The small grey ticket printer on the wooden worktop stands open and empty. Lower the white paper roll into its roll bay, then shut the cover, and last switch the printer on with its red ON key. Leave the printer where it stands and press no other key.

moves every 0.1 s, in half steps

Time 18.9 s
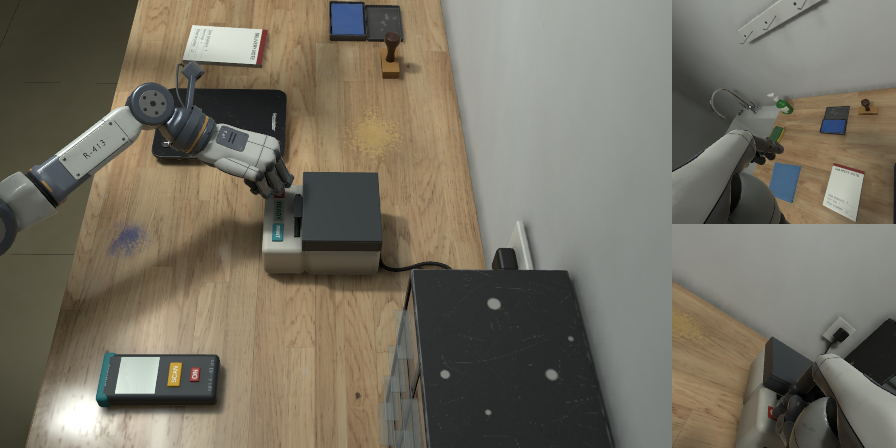C552 R483710431534594494592465483000t521544581i517547624m506544575r490540566l478539560e395680389 L437627520500600500432500427096t515512623i521394624m504394625r487393622l472396602e362607523

R500470500
R496442499
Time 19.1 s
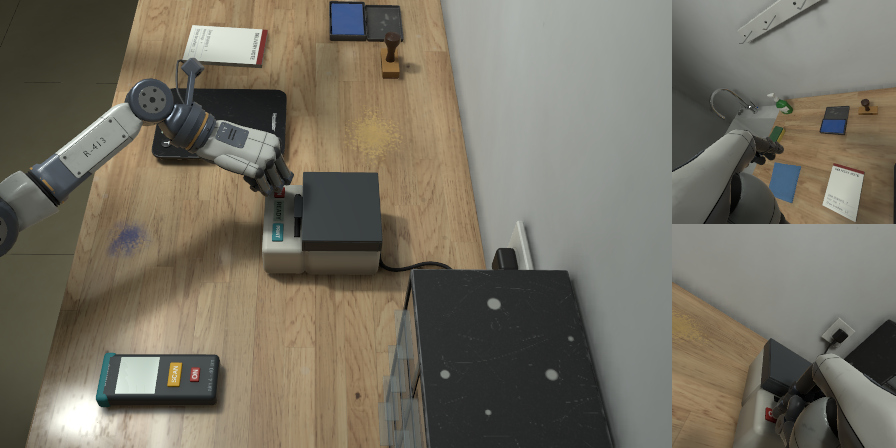C552 R483707431533594494593466483000t521544581i517547624m506544575r490540566l478539560e396680389 L438627520500600500432500427096t515512623i521394624m504394625r487393622l472396602e362607523

R490424499
R480418501e521492495
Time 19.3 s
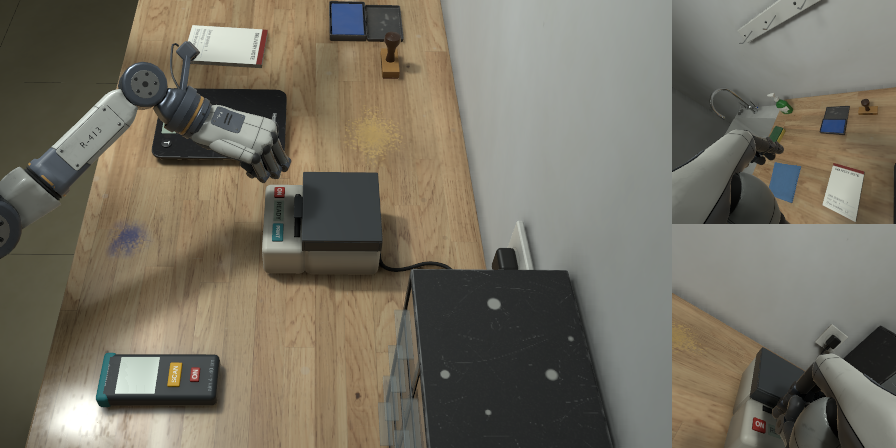C552 R482699430534594494592466483000t521544581i517547624m506544575r490540566l478539560e397680389 L438627520500600500432500427096t515512623i521394624m504394625r487393622l472396602e362607523

R472420501
R466424499
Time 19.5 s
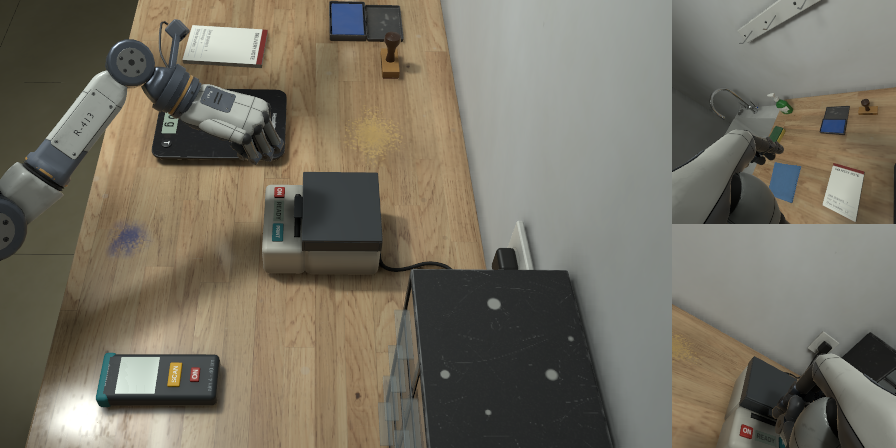C552 R480692430534594494592466483000t521544581i517547624m506544575r490540566l478539560e399679388 L438627520500600500432500427096t515512623i521394624m504394625r487393622l472396602e362607523

R467436497
R474450499
